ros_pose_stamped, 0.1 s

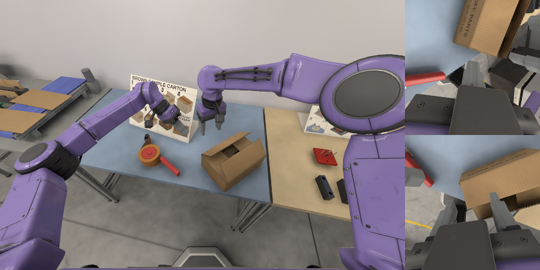R 553 -31 250, 0 0 -100, 41 -91 0, 60. L 565 76 216, -23 -60 -77, -53 -58 61, 0. Base. Head 0 49. Camera 130 0 692, 66 0 -75, 0 -100 0
right_pose: {position: {x: 0.5530, y: -0.0305, z: 0.2497}, orientation: {x: 0.977, y: 0.212, z: 0.000, w: 0.000}}
right_gripper: {position: 0.0604}
left_pose: {position: {x: 0.5652, y: 0.0761, z: 0.2158}, orientation: {x: 0.889, y: -0.304, z: -0.010, w: 0.342}}
left_gripper: {position: 0.0000}
base: {forward: 0.0000, left: 0.0000, turn_left: 0.000}
head: {pan: 0.001, tilt: 0.849}

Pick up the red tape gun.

right_pose: {position: {x: 0.5515, y: -0.0298, z: 0.2504}, orientation: {x: 0.977, y: 0.212, z: 0.001, w: 0.000}}
left_pose: {position: {x: 0.5638, y: 0.0764, z: 0.2166}, orientation: {x: 0.889, y: -0.304, z: -0.010, w: 0.342}}
left_gripper: {position: 0.0002}
base: {forward: 0.0054, left: 0.0003, turn_left: 0.114}
